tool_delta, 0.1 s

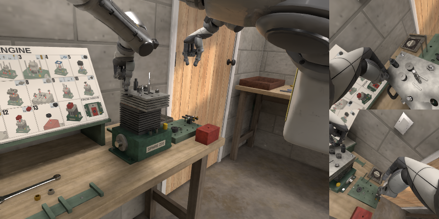R 118 70 930, -1 100 0, -73 0 69, 12, tips 15 31 134, 17 70 135, 7 47 80, -11 43 71. L -139 166 809, -1 100 -1, 42 -1 -91, 0, tips 17 -42 134, 17 -60 136, 7 -48 68, -11 -47 60. Base. Camera 422, 2 29 96, 100 -6 0

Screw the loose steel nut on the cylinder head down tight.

R500500500500500500501t500499500i500500500m500500500r500500500 L499500502500501546500t501489496i503515495m500500500r500500500 B500500500
